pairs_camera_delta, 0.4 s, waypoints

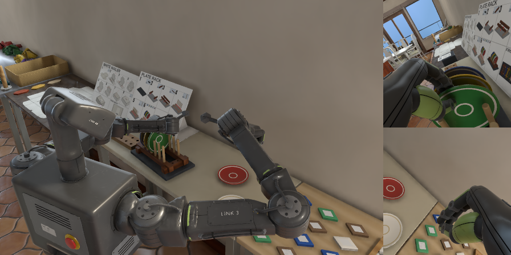R 181 76 1177, 13 78 61, 54 -57 62, 0, tips 15 43 124, 24 51 125, 6 51 125, -10 41 60, -22 41 55. L -160 15 1667, -9 51 86, 67 67 -33, 8, tips 15 -37 124, 23 -60 125, 6 -60 125, -10 -43 56, -22 -41 51. Base. Camera 998, -3 -87 -49

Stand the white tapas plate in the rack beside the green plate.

R: position x=+0 y=+0 z=+0 thumb thumb_x=+0 thumb_y=+3 thumb_z=-1 index index_x=-1 index_y=-2 index_z=-1 middle middle_x=+0 middle_y=-2 middle_z=-1 ring ring_x=+0 ring_y=+0 ring_z=+0 little little_x=+1 little_y=+0 little_z=-1 | L: position x=+3 y=-20 z=-32 rotation rx=+0.1 ry=+0.0 rz=+0.0 grip=+3 thumb thumb_x=+0 thumb_y=+3 thumb_z=+0 index index_x=+0 index_y=-2 index_z=+0 middle middle_x=+0 middle_y=-2 middle_z=+0 ring ring_x=+0 ring_y=+2 ring_z=+6 little little_x=+1 little_y=+2 little_z=+6 | base forward=+0 left=+0 turn_left=+0.0
